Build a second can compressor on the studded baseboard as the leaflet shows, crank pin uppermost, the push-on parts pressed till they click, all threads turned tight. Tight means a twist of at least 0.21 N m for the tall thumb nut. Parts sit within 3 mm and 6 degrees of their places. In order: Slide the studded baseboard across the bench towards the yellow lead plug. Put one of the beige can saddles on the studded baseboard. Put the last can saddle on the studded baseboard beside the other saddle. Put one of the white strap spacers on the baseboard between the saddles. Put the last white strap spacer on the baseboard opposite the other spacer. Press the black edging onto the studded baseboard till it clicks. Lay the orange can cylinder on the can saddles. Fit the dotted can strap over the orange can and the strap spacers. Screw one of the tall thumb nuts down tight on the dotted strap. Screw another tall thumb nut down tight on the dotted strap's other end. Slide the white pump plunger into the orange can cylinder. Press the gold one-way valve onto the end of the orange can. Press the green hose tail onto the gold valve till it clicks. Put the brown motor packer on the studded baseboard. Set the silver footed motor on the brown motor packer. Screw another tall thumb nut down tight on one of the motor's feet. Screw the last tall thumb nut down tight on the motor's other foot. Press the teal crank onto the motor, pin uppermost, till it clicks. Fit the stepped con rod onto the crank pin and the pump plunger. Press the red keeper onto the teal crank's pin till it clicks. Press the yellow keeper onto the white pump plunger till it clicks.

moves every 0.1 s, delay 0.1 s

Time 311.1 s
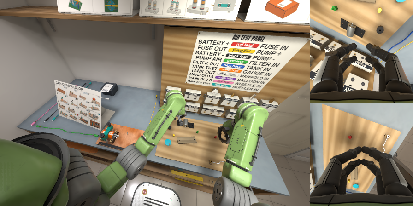C548 R599653315507600507510506401000t518495646i518508646m482506646r482493646e558617249 L536647351522591536404526491021t519519647i518481647m482481647r482519647e473623278

R543500470501504498500 L559510485509512509500
R533500473500503499500 L559513486509512509500
R519499480500502499500 L556519487509512509500
R507499491m500497498 L551526488508512509500
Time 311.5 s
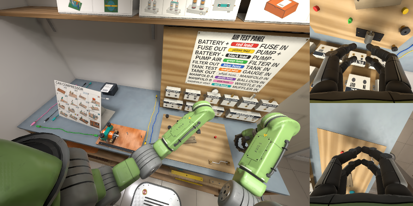C548 R616653304508599507505507400000t518495646i518508646m482506646r482493646e561617246 L561652346516588544401512511021t519519647i518481647m482481647r482519647e488621278

R500499497 L538531491507510508500
L519532495505507505500
L504526498503504502500
Rr500503499
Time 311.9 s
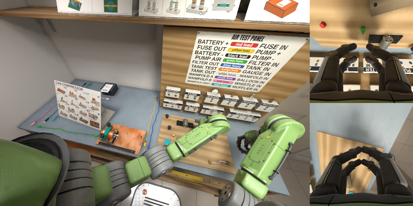C548 R617653303509599507505507400000t518495646i518508646m482506646r482493646e561617245 L575665343512586549403500524021t519519647i518481647m482481647r482519647e498620277

L497503500
hold
hold
hold
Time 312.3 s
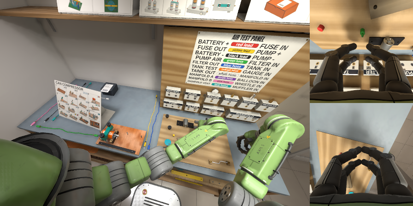C548 R617653303509599507505507400000t518495646i518508646m482506646r482493646e561617245 L575666343513586550403500525021t519519647i518481647m482481647r482519647e498621277

hold
L497499498
L497498498
Rt500503499
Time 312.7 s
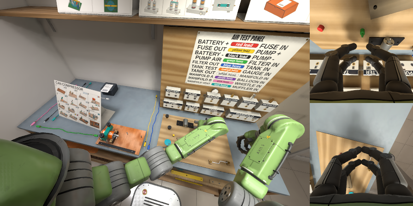C548 R617653303509599507505507400000t518495646i518508646m482506646r482493646e561617245 L574666343513586550403500525021t519519647i518481647m482481647r482519647e498621276

hold
Rm500496499
L499500499501500500500
L497505494508500498500
L496511490516500496500
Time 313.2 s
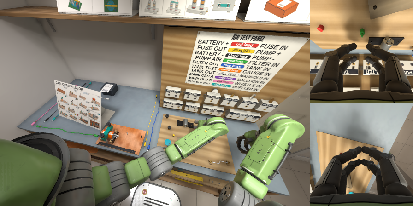C548 R617653303509599507505507400000t518495646i518508646m482506646r482493646e561617245 L574666343513585551403500524021t519519647i518481647m482481647r482519647e498622276

L494515487524500494500
L495516488528500493500
L496518493527500493500
R499500500 L499518500522500494500
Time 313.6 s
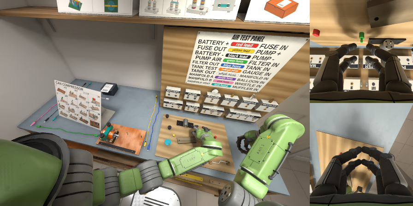C548 R617653303509599507505507400000t518495646i518508646m482506646r482493646e562617246 L573672339519562576403500524021t519519647i518481647m482481647r482519647e490633267

Rt500502499 L502515507513500496500
Re504508504 L503510511e503506504
Re504508504 L501504508e502504504
hold
